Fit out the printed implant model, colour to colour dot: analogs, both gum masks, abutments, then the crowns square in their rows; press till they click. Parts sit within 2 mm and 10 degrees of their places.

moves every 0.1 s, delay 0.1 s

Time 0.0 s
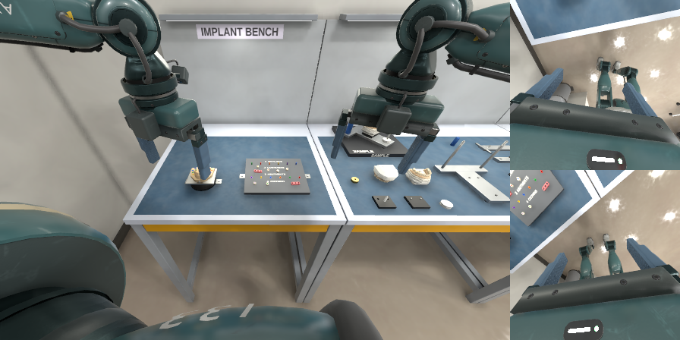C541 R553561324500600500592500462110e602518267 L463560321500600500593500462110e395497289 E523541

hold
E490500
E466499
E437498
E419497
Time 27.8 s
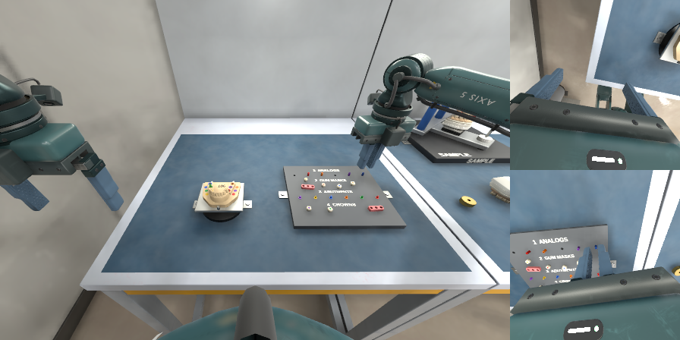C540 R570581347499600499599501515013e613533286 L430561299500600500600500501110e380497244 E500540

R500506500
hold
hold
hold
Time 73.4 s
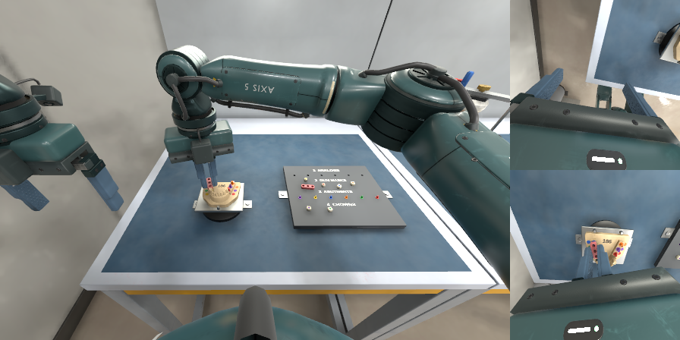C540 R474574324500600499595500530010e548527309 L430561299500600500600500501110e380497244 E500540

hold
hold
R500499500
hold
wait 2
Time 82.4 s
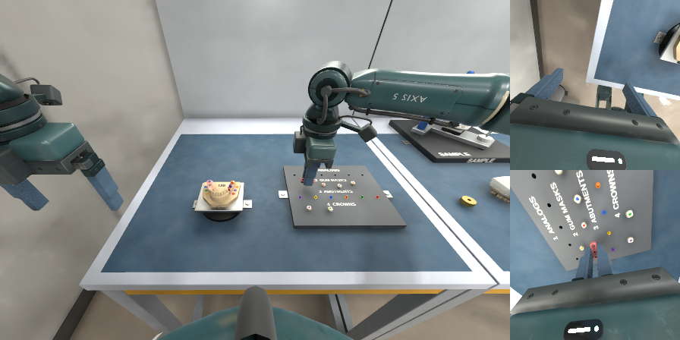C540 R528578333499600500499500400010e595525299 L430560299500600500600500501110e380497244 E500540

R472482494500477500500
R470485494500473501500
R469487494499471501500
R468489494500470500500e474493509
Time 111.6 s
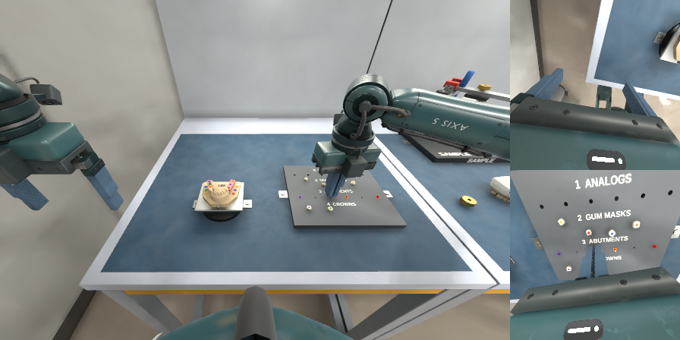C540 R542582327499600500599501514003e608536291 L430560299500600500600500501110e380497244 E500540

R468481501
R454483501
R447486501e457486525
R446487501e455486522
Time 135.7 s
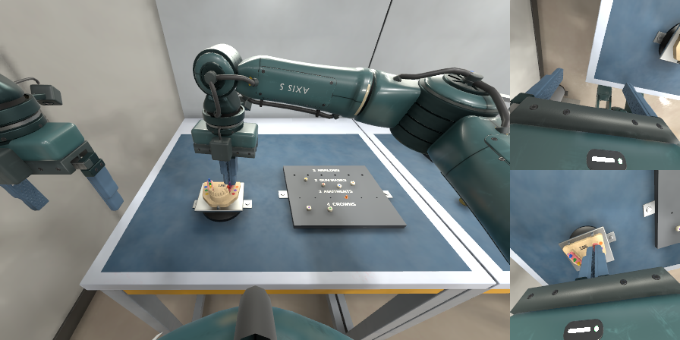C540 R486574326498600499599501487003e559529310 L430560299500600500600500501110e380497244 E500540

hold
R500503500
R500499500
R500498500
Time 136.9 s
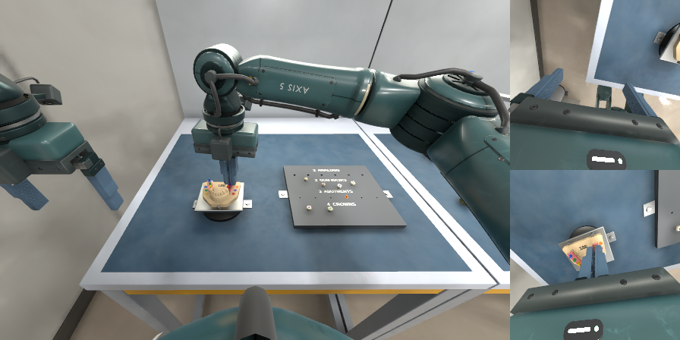C540 R486574325499600498599501487003e559529310 L430560299500600500600500501110e380497244 E500540

hold
hold
hold
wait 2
R500494500
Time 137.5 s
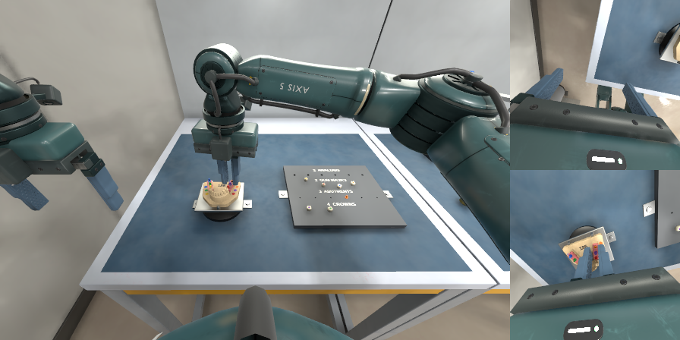C540 R486574325499600498599501487013e559529310 L430560299500600500600500501110e380497244 E500540

R502487500
R509485500
R520487500
R536492501
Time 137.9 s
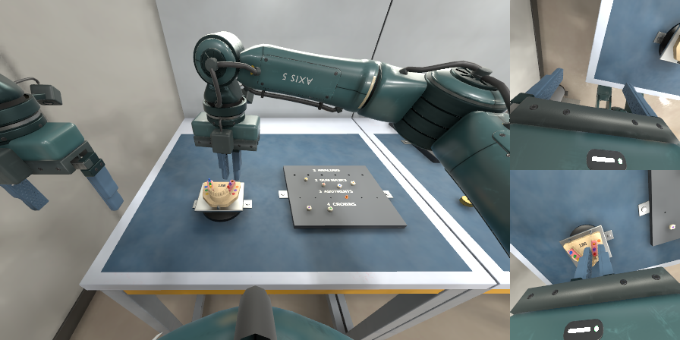C540 R490568325499600498599501487013e563526309 L430560299500600500600500501110e380497244 E500540

R548497501
R553502501500500500500
R553504501
R552507500
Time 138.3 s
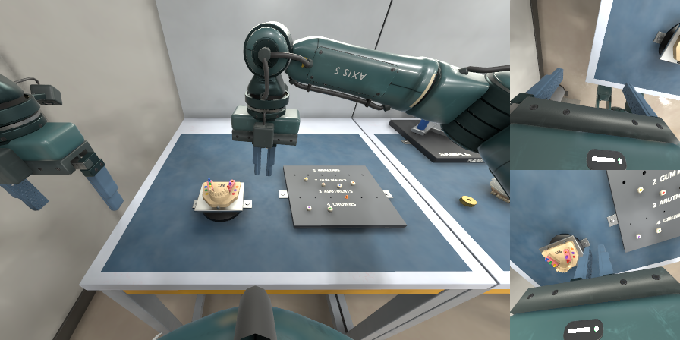C540 R512568326498600499599502487013e583528305 L430560299500600500600500501110e380497244 E500540

R552509500500500499500
R552510501
R551511501
R550512501e538507473
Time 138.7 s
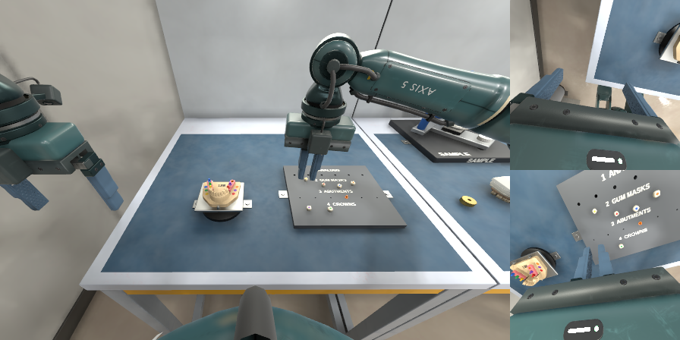C540 R532572326499600499599501487013e602533296 L430560299500600500600500501110e380497244 E500540

R547512500
R537512500
R524512500
R512511501
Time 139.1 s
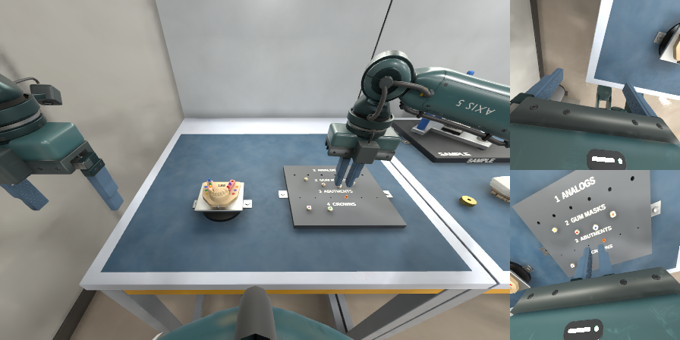C540 R550577327499600499599501487013e613536286 L430560299500600500600500501110e380497244 E500540

R505511501
R502509500
R500506500
R500503500501500500500
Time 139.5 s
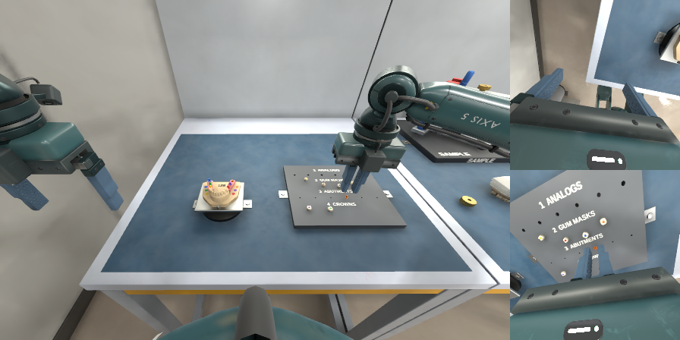C540 R552581327499600499599501487013e614538285 L430560299500600500600500501110e380497244 E500540

hold
hold
hold
hold
R499503500
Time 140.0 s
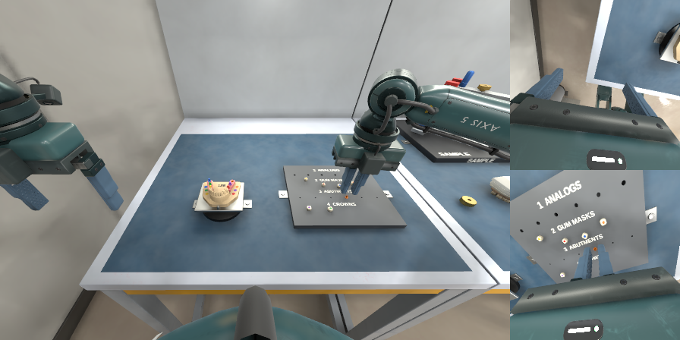C540 R552582327499600500599501487013e615538285 L430560299500600500600500501110e380497244 E500540

R499506501
R500507500
R500506500
R500505500
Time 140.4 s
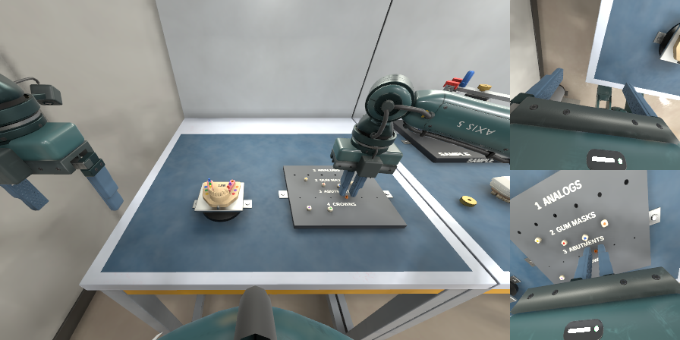C540 R552584327499600500599501487013e615539285 L430560299500600500600500501110e380497244 E500540

R500503500
hold
hold
R500500500500500500487
hold
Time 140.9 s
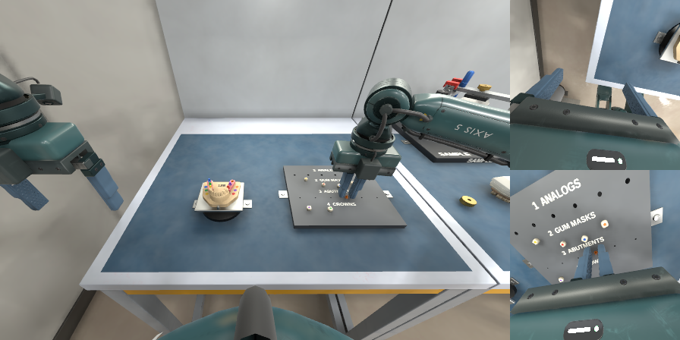C540 R552585327499600500599501487011e615539285 L430560299500600500600500501110e380497244 E500540

hold
hold
hold
hold
R500495500
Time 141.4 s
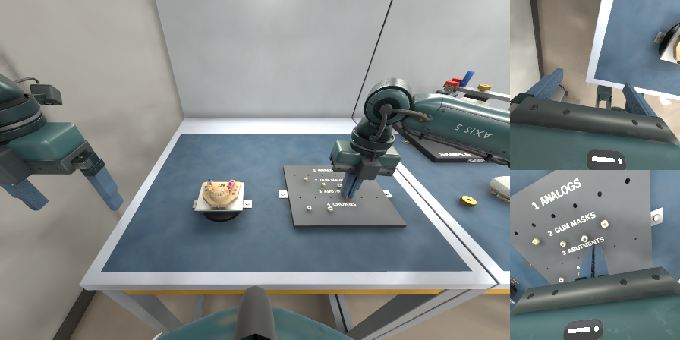C540 R552585327499600500599501487003e615539285 L430560299500600500600500501110e380497244 E500540

R499489500
R494483500
R486480501
R470481501
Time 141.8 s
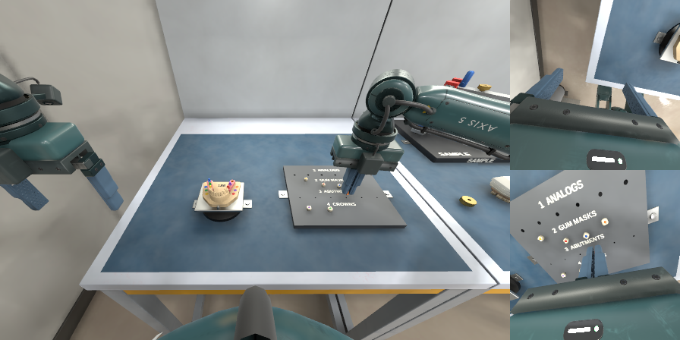C540 R549579327499600500599501487003e612537287 L430560299500600500600500501110e380497244 E500540

R456482501
R450485501e464486527
R449486501
R449487501
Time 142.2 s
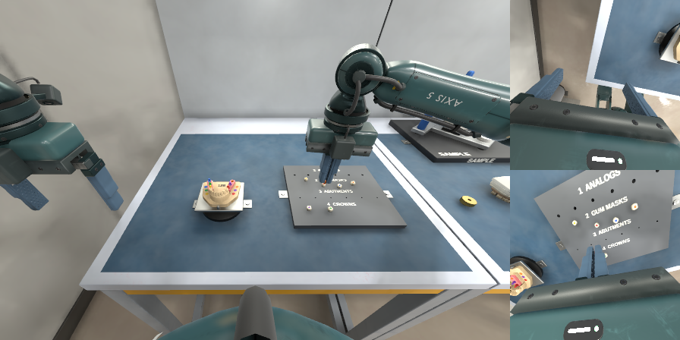C540 R529571327500600499599500487003e597531299 L430560299500600500600500501110e380497244 E500540

R449488501
R449491501
R448493501500500501500
R449496502
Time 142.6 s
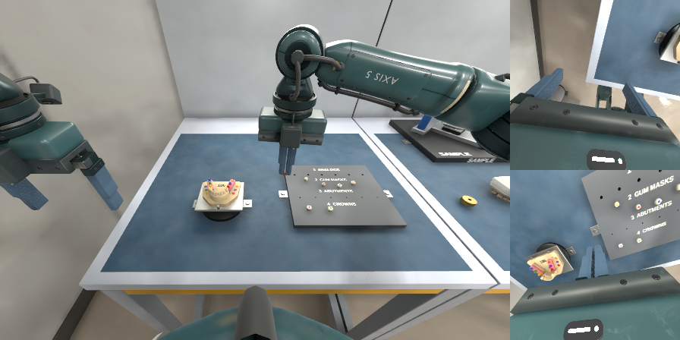C540 R506567327499600499599501487003e577527307 L430560299500600500600500501110e380497244 E500540

R452499502
R462502501500500500500
R473503500
R483505500
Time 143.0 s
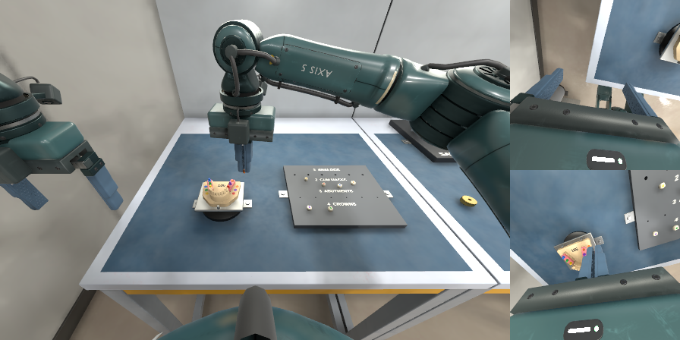C540 R489567328499600498599500487003e561526309 L430560299500600500600500501110e380497244 E500540

R490506500
R495506501
R499506500
hold
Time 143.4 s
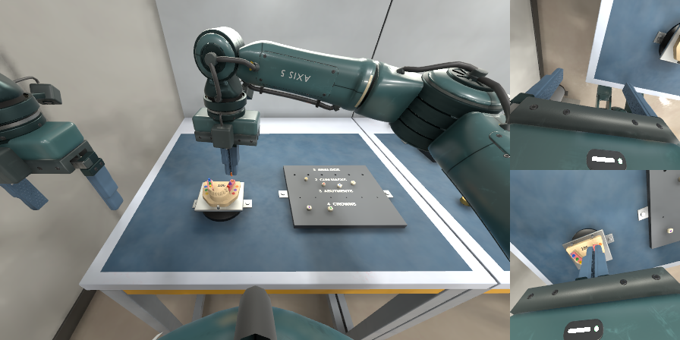C540 R486570328499600499599501487003e559528310 L430560299500600500600500501110e380497244 E500540

hold
hold
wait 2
R500502500
R500505500
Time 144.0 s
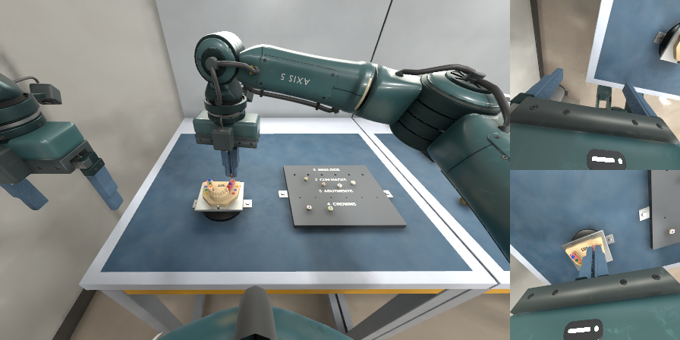C540 R486570328499600499599501487003e559528310 L430560299500600500600500501110e380497244 E500540

R500507500
R500506500
hold
hold
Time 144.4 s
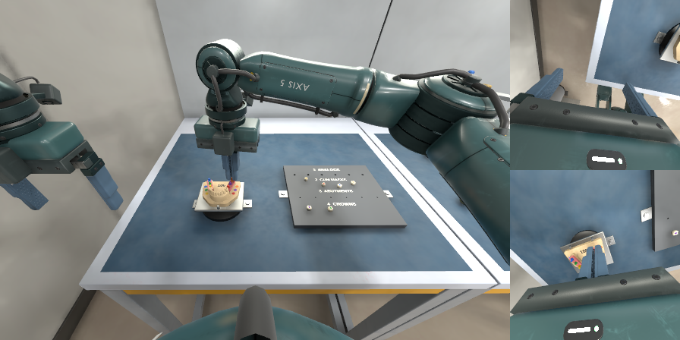C540 R486573328499600499599501487003e559529310 L430560299500600500600500501110e380497244 E500540

hold
R500502500
R500504500
R500506500
R500509500
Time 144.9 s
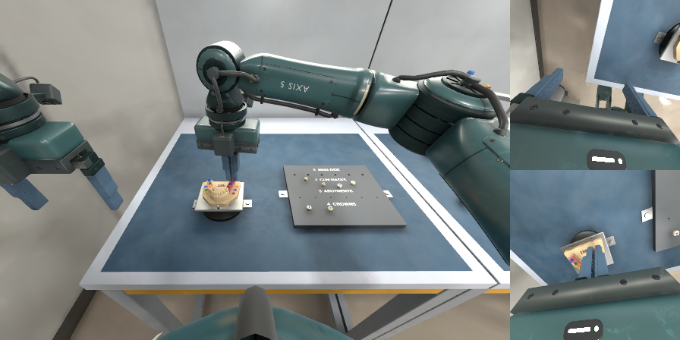C540 R486573328499600499599501487003e559529310 L430560299500600500600500501110e380497244 E500540

R500509500499500500500
hold
hold
hold
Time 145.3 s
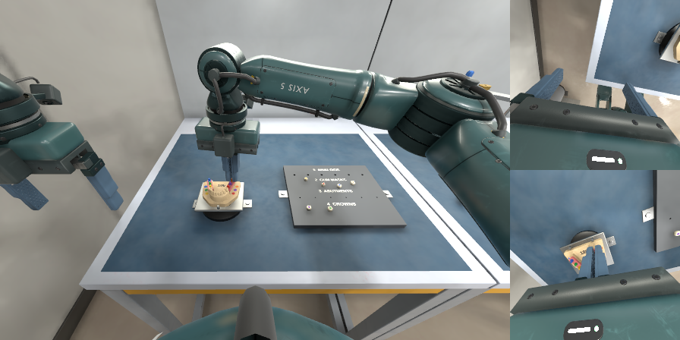C540 R486574328498600498599501487003e559530310 L430560299500600500600500501110e380497244 E500540

R500503500
R500499500
R500498500
hold
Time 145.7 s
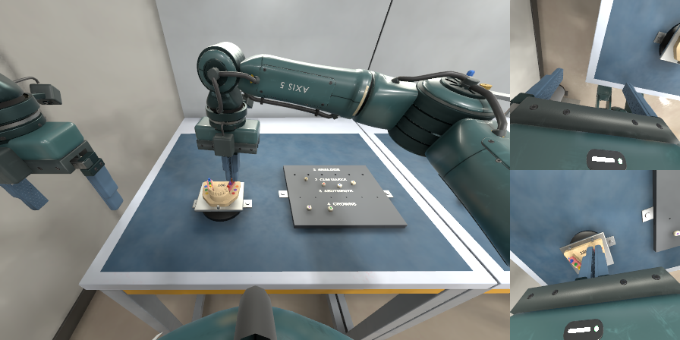C540 R486573328499600498599501487003e559530310 L430560299500600500600500501110e380497243 E500540

hold
hold
R500500500
hold
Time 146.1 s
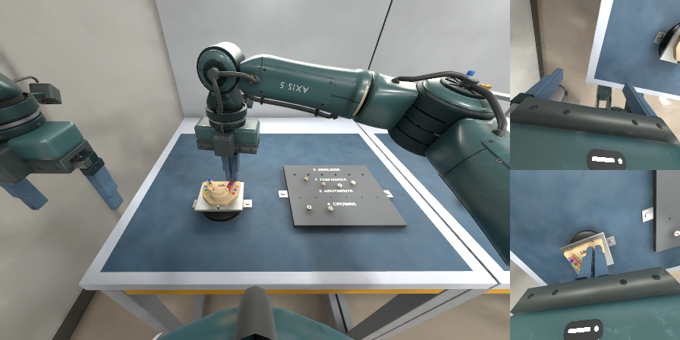C540 R486573328499600498599501487003e559530310 L430560299500600500600500501110e380497243 E500540

hold
hold
R500500500500500500515
hold
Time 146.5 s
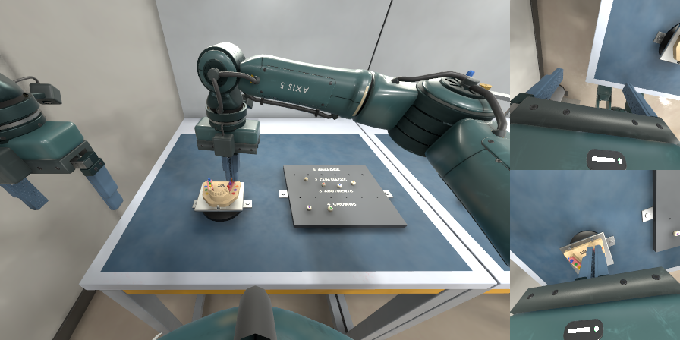C540 R486573328499600498599501487009e559530310 L430560299500600500600500501110e380497244 E500540

hold
hold
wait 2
R500494500
R501488500
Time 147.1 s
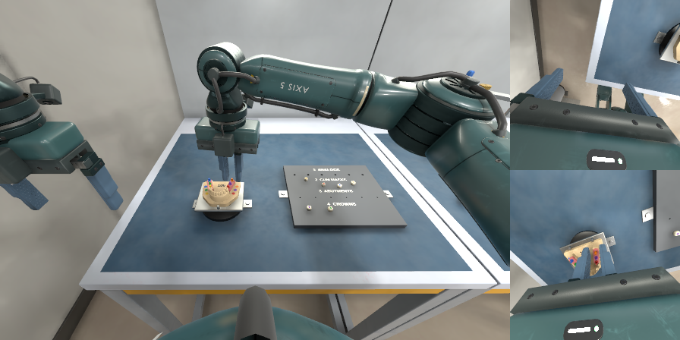C540 R486573328499600498599501487018e559529310 L430560299500600500600500501110e380497243 E500540

R507486501500498500500
R516488504500495500500
R529491509500492500500
R539496512500489500500
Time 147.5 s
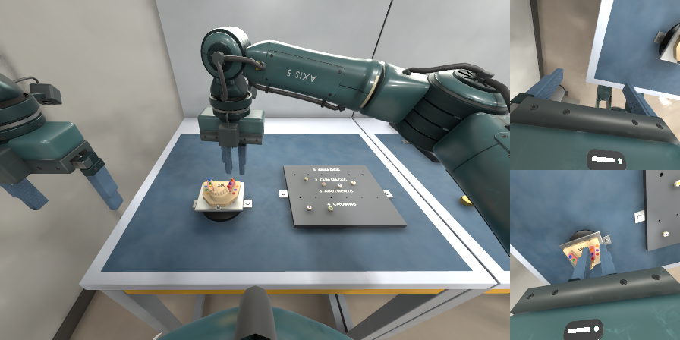C540 R493567330499600498600501494018e565527309 L430560299500600500600500501110e380497244 E500540

R544500513500487500500
R544504512501486500500
R544508512501485500500
R543512513500485500500
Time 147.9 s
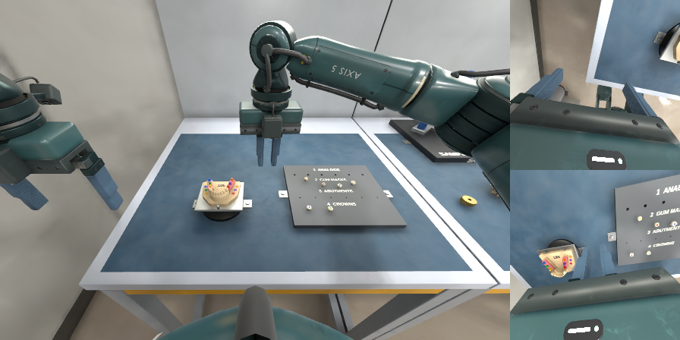C540 R513569335499600499599502515018e581530306 L430560299500600500600500501110e380497244 E500540

R541516512500485499500
R537518511500486499500
R527517508500488500500
R518515505501490500500
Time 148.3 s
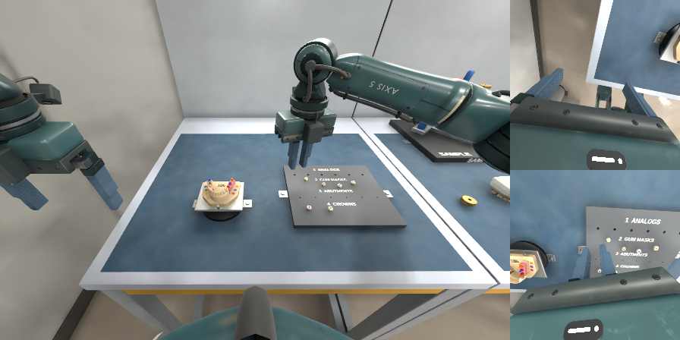C540 R527575340499600499594501533018e592535302 L430560299500600500600500501110e380497244 E500540

R509512502501494499500
R503510501500497499500
R500508501
R500506500
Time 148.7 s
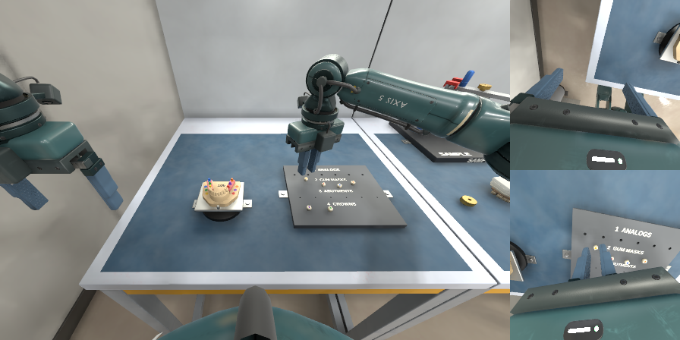C540 R530580341500600499591501541018e594538302 L430560299500600500600500501110e380497243 E500540

hold
hold
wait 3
R500503500
R500507500
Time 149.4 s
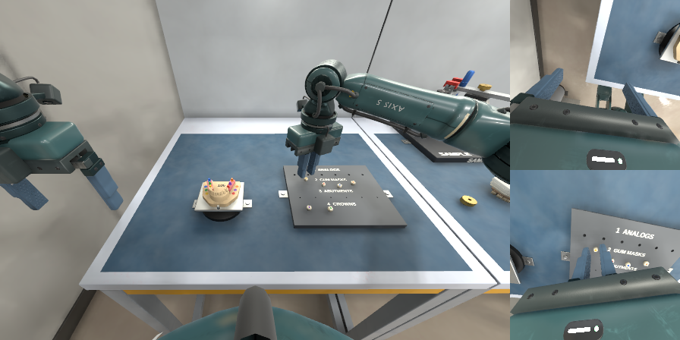C540 R530581341500600499591501541018e594538302 L430560299500600500600500501110e380497244 E500540

R500508500
R500507500
R500505500
R500503500
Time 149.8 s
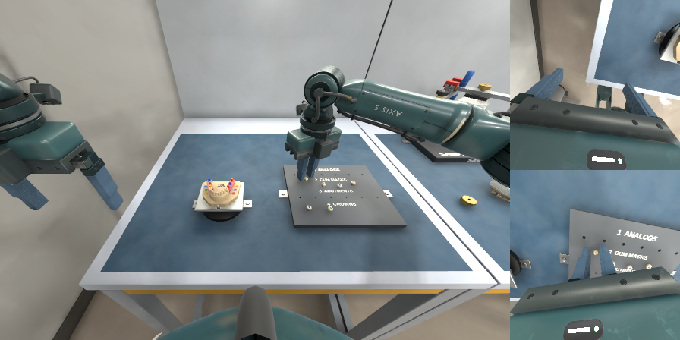C540 R530584341500600499591500541018e594540301 L430560299500600500600500501110e380497244 E500540

R500502500
hold
hold
R500499500500500500482
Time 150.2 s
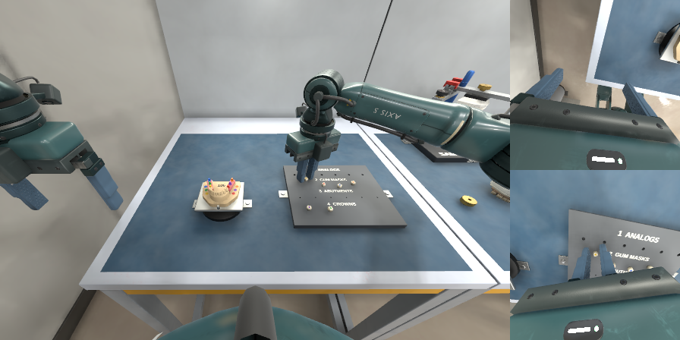C540 R531585341500600499591501541018e594540301 L430560299500600500600500501110e380497244 E500540

hold
hold
hold
hold
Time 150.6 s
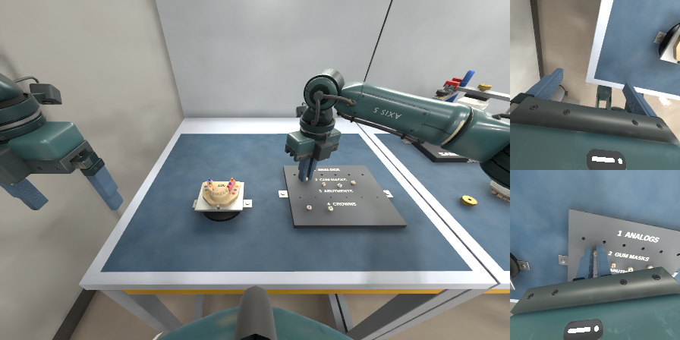C540 R531585341500600499591501541008e594540301 L430560299500600500600500501110e380497244 E500540

hold
R499496500
R499490500
R496484498
R490481496
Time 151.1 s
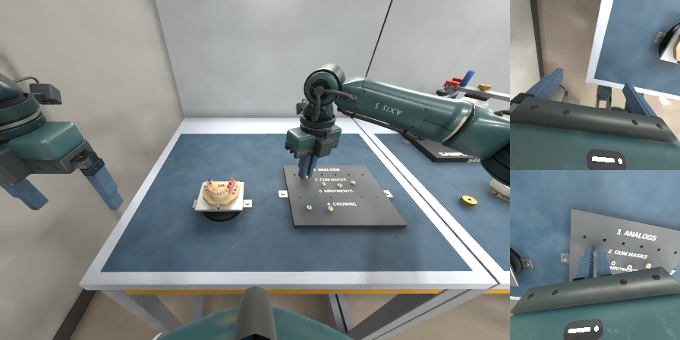C540 R529580340500600499591500541008e593538302 L430560299500600500600500501110e380497244 E500540

R476481493499501500500
R464482489499502500500
R458484486500503500500
R457486486
